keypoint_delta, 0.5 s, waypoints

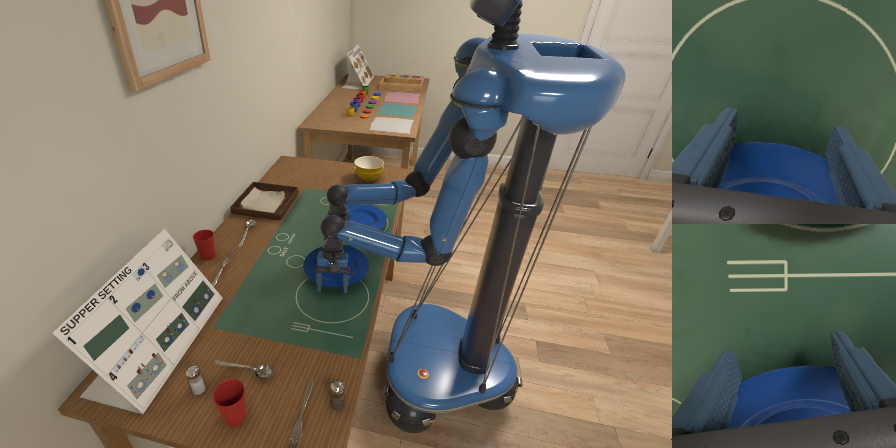R 5 910 1217, 2 99 12, 100 -1 -8, 77. L -16 910 967, -1 99 -12, -100 0 9, 76. Base. Camera 1719, 0 56 83, 100 1 0

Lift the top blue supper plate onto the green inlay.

R497500468502499493493501494 L496501476505501504496501506 B500500500
